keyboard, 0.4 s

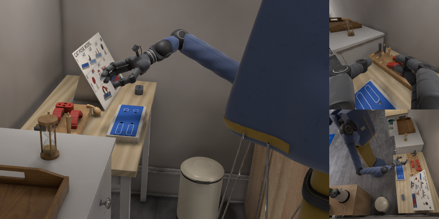R -173 567 1508, -75 37 -55, -59 0 80, 62, tips 0 -44 177, 15 41 178, -15 41 178. Base. Camera 801, 3 41 91, 100 -6 0

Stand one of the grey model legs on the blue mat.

> a76 f21 s50 i3 q5 l3
